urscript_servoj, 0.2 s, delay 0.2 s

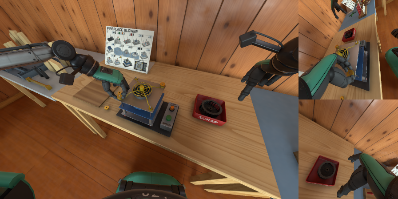R joints 114 82 -93 132 -116 94 -99, 438 -323 227, 0 0 -100, 82 -57 0, 96, tips 15 -12 123, 23 106 124, 6 106 126, -10 40 66, -22 39 60. L joints 119 70 -112 119 115 -52 -34, 432 161 167, 2 0 -100, -28 96 -1, 17, tips 19 -30 124, 24 -62 126, 5 -62 125, -10 -40 59, -21 -39 54. Torso joints 233. Base. Head 4 41. Camera 143 6 481, 65 5 -75, 7 -100 -1
servoj([1.9944, 1.4343, -1.6162, 2.3040, -2.0256, 1.6448, -1.7272]) # right
rq_move(0) # right
set_thumb([0.015, -0.012, 0.123]) # right
set_index([0.023, 0.106, 0.124]) # right
set_middle([0.006, 0.106, 0.126]) # right
set_ring([-0.010, 0.040, 0.066]) # right
set_little([-0.022, 0.039, 0.060]) # right
servoj([2.0812, 1.2246, -1.9499, 2.0767, 2.0023, -0.9078, -0.5965]) # left
rq_move(210) # left
set_thumb([0.019, -0.030, 0.124]) # left
set_index([0.024, -0.062, 0.126]) # left
set_middle([0.005, -0.062, 0.125]) # left
set_ring([-0.010, -0.040, 0.059]) # left
set_little([-0.021, -0.039, 0.054]) # left
set_torso([0.233])
set_base([0.000, 0.000, 0.0000])
set_head([0.0699, 0.7167])

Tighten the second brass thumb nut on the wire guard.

servoj([1.9955, 1.4359, -1.6153, 2.3059, -2.0246, 1.6457, -1.7274]) # right
set_middle([0.006, 0.107, 0.125]) # right
set_little([-0.021, 0.039, 0.060]) # right
servoj([2.0001, 1.1411, -1.8751, 1.9429, 2.1938, -1.0705, -0.9912]) # left
rq_move(252) # left
set_thumb([0.014, -0.048, 0.118]) # left
set_index([0.022, -0.050, 0.122]) # left
set_middle([0.005, -0.053, 0.121]) # left
set_ring([-0.010, -0.041, 0.057]) # left
set_little([-0.021, -0.041, 0.052]) # left
